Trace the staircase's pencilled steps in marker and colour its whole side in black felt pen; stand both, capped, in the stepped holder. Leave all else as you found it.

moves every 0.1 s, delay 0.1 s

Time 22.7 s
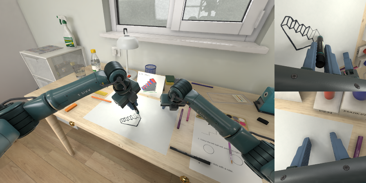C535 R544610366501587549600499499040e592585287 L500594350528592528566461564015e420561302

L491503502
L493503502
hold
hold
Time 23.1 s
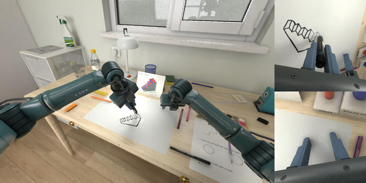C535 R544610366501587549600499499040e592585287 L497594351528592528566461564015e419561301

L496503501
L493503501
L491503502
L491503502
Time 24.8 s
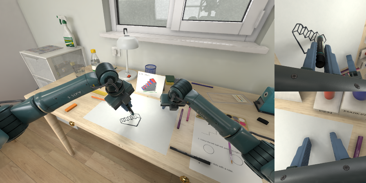C535 R544610366501587549600499499040e592585287 L493594348527592528566461564015e414562299

L493504501
L491504501
L490503501
L493503501
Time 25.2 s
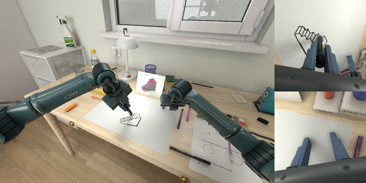C535 R544610366501587549600499499040e592585287 L490594348528592528565460564015e412562298

hold
L499501501
L500499500
L507498495
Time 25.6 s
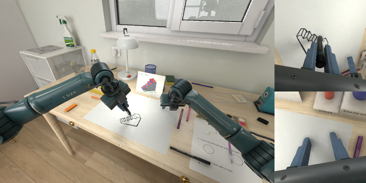C535 R544610366501587548600499499040e592585287 L489594348527592528566461565015e412562298

L514499490
L517500487
L516501488
L510502493
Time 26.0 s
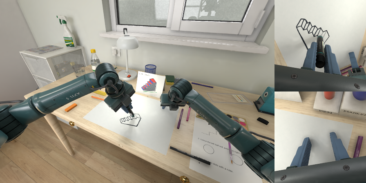C535 R544610366501587548600499499040e592585287 L495593344527592528566461565015e414562299

L505503497500500500500
L500504501
L499504502
L497504505
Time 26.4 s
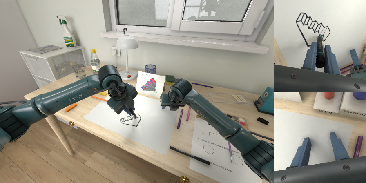C535 R544610366501587548600499499040e592585287 L496594342527592528566461564015e415562299

L496504507
L495504509
L495504509
L495504509
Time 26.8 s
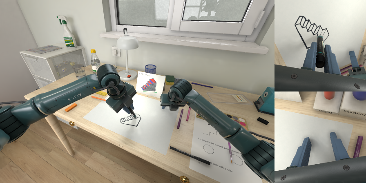C535 R544610366501587549600499499040e592585287 L495594345528592528566461564015e415562299

L495504509
L495504509
L496504509
L497504507
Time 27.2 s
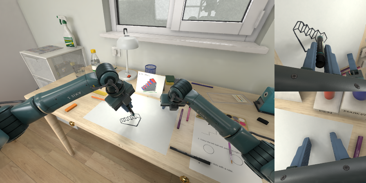C535 R544610366501587549600499499040e592585287 L494594348528592528566461564015e414562299

L498503504
L499501502
L501499500
L509498494
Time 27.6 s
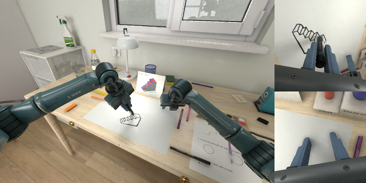C535 R544610366501587549600499499040e592585287 L493594348527592528566461565015e415562299

L516499489
L513501492
L506503497
L501504501
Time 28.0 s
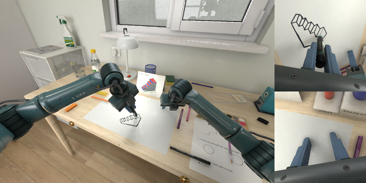C535 R544610366501587548600499499040e592585287 L498593345527592528566461565015e417562300

L499504502
L496504505
L495504508
L496504507
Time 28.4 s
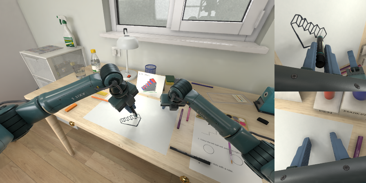C535 R544610366501587549600499499040e592585287 L497594346528592528566460564015e417562300

L498503504
hold
hold
L498504504
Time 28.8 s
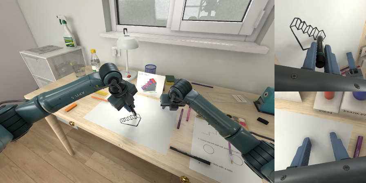C535 R544610366501587549600499499040e592585287 L496594347527592528566461564015e417562300

L496504507
L495504508
L495504508
L495504509
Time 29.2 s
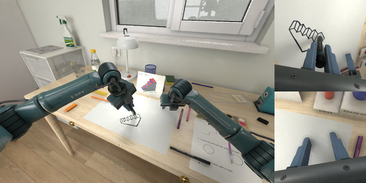C535 R544610366501587549600499499040e592585287 L495594349528592528566460564015e416562300

L495504509
hold
hold
L499501503
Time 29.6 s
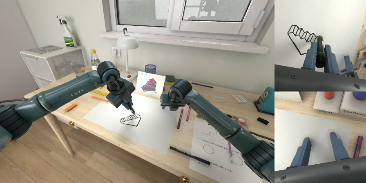C535 R544610366501587549600499499040e592585287 L494594351528592528566460564015e416562300

L501497504
L509491507
L516485510
L518484512
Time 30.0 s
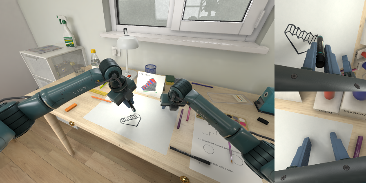C535 R544610366501587548600499499040e592585287 L496591353527592528566461565015e418561301

L516487511
L509493507
L503498503
hold
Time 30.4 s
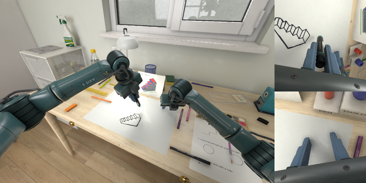C535 R544610366501587548600499499040e592585287 L501587356527592528566461565015e425557304

hold
hold
hold
L500502502
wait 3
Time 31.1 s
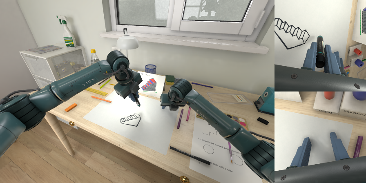C535 R544610366501587548600499499040e592585287 L501587356527592528566461565015e425557304

R500505500
R502501500
R508497498499498500500
R518492496499497500500
R531489493499495500500
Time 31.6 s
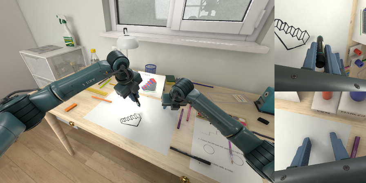C535 R547608365500588547600499501040e595584286 L501587356527592528566461565015e425557304

R542490491499493500500
R553493489499491499500
R559497487498490499500
R563498486498489499500
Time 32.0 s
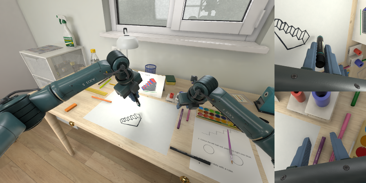C535 R567606361495589545599499513040e610580276 L501587356527592528566461565015e425557304

R564498486498489499500
R564498486498489499500
R564498486498490499500
R562498487498490499500
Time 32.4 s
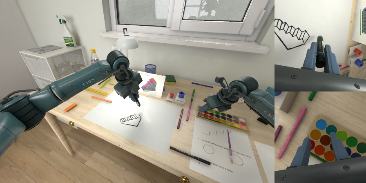C535 R591605356490590542597499526040e621574266 L501587356527592528566461565015e425557304

R563498487498489499500e517485477
R562498486498489499500
R564498486498489499500
R564498486498490499500
